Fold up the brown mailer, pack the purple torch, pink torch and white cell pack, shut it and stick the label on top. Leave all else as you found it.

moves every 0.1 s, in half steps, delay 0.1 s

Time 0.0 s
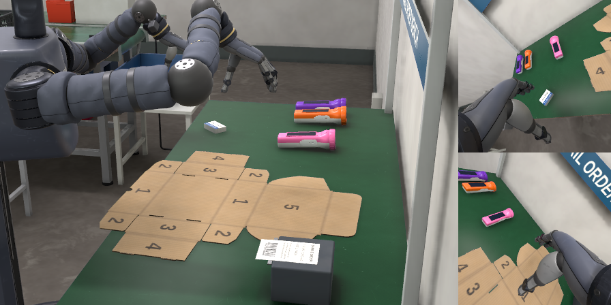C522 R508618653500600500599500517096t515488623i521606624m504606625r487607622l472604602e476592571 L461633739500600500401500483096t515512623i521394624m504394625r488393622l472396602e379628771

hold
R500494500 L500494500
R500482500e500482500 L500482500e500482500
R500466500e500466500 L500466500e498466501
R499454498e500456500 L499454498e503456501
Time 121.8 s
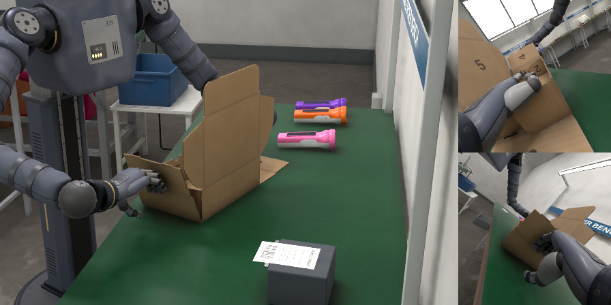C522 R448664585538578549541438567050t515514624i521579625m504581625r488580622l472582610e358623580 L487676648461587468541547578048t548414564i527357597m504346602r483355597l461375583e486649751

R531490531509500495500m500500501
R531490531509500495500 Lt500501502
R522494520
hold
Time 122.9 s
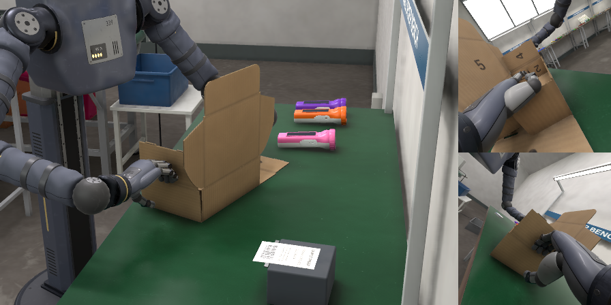C522 R454661592541573554538432563049t515514624i521579625m504579625r488580622l472582610e360627581 L487676648461587468541547578047t548414565i527357597m504346602r483355597l461375583e486649751

R516496515503500497500 Lt500501500
R530492529506500493500
R537490531500500496500 Lt500501501
R542490527492500496500m500502501
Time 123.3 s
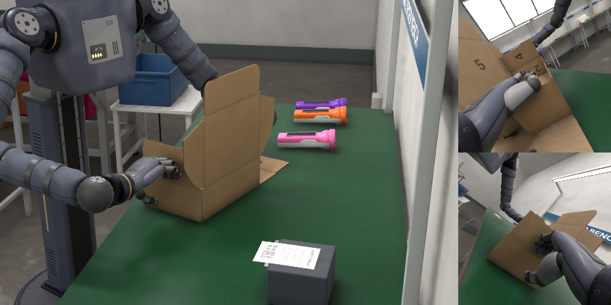C522 R457659595543571556536430561048t515514624i521577625m504578625r488580622l472582610e361628582 L487677648462587468541547578048t548414564i527357597m504346602r483355597l461375583e486650751

R540494528482500498500i500507501e514490493
R536500529475502501500i500511502m499506502
R529504526469504503500i500512502
R522508520467504504500i500511501m500505501
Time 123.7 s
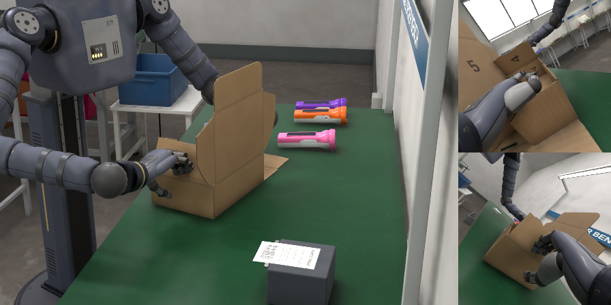C522 R465658599545578544536439570047t515514624i521574625m504578625r488580622l472582610e363625580 L488677648462586467541548578048t549415565i527357597m504346602r483355597l461375583e486650751

R516516515465506504500i500511501m500504501
R512514508471506502500i500502500m500502500 Lt500500499
R503508503i500498500m500501500
Ri501494500m500498500
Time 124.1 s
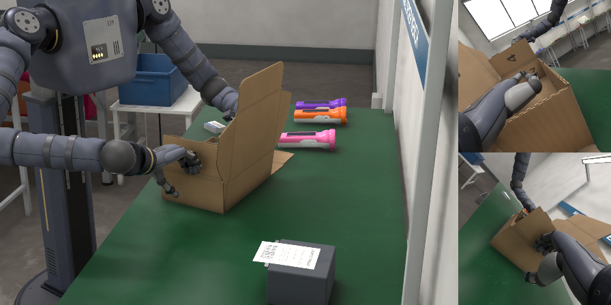C522 R468659601544586526540455580055t515514624i521586626m504583626r488580622l472582610e363623579 L487679648460586468541548578048t549415565i527357597m504346602r483355597l461375583e485650751

Ri500496500m500498500
R500500500m501498499 L500500500500500500500
Rm501499499
R499500503498502501500
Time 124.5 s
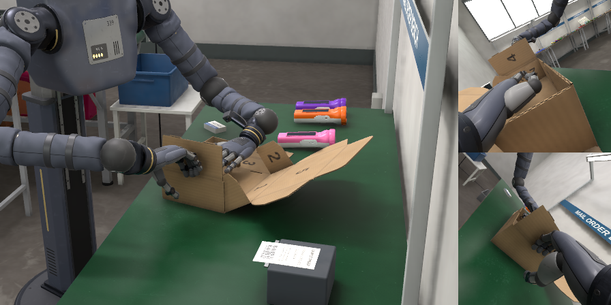C522 R468660601544586525540456581050t515514624i521580626m504580626r488580622l472582610e362623579 L487679648460586468541548578048t549415564i527357597m504346602r483355597l461375583e485650751

R497500503494502500500
R497506503483504500500
R501514504472508500500
R503518503468510499500
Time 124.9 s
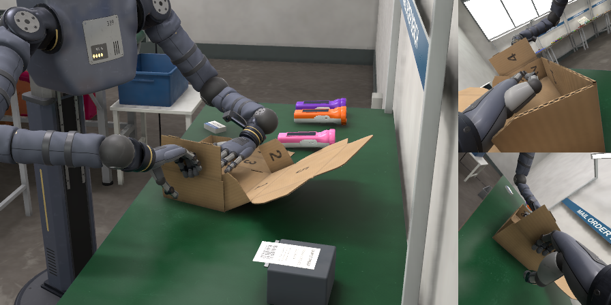C522 R467661601545588515542464583050t515514624i521580626m505579625r488580622l472582610e360621578 L487679648460586468541548578048t549415564i527357597m504346602r483355597l461375583e485650751

R502518499467510497500m499500500
R498518494468510495500
R496522495470510494500
R493526494479506491500
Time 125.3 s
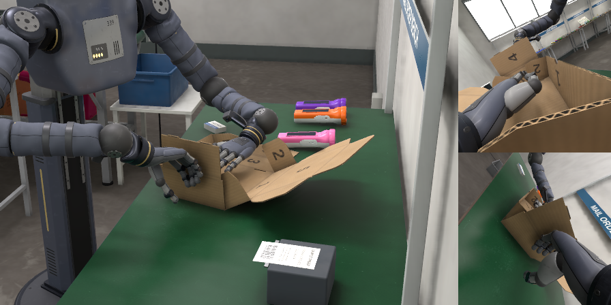C522 R468665600547588490548483586050t515514624i521580626m504579625r488580622l472582610e357618577 L487679648460586468541548578048t549415564i527357597m504346602r483355597l461375583e485650751

R493528492490500489500
R495520493
hold
R500502500m501501501
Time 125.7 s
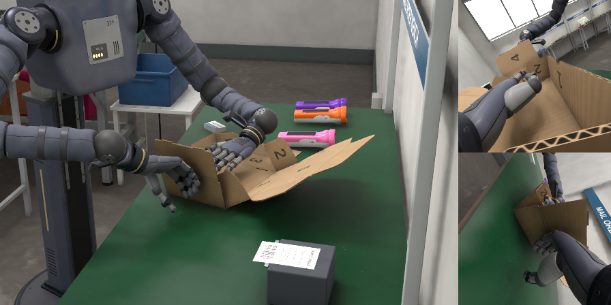C522 R467670598552584483549487586050t515514624i521580626m504579625r488580622l472582610e355619578 L487679648460586468541548578048t549415564i527357597m504346602r483355597l461375583e485650751

hold
hold
hold
R498498501
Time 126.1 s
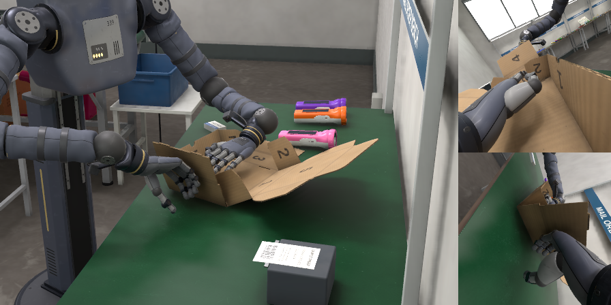C522 R467670598552584483549487586050t515514624i521580626m504580626r488580622l472582610e355619578 L487679648460586468541548578048t549415564i527357597m504346602r483355597l461375583e485650751

hold
R498498501
hold
hold
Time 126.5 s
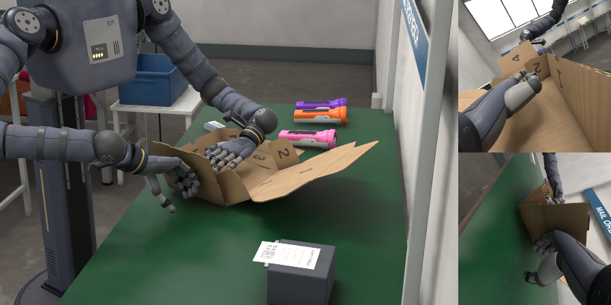C522 R466670598552584483549487586050t515514624i521580626m504580626r488580622l472582610e354619578 L487679648460586468541548578048t549415564i527357597m504346602r483355597l461375583e485650751

R476484469503506503500t500498500i500501500m500501500r500501500l500502500 L515460512
R452470435507512508500t500490500i500510500m500509500r500510500l501507500 L529424521
R447460426508514510500t500482500i500518500m500518500r500519500l501513497 L538418522503498503500
R452456433509514512500t501480499i500520499m500522499r500522500l501515495 L541432519506494511500
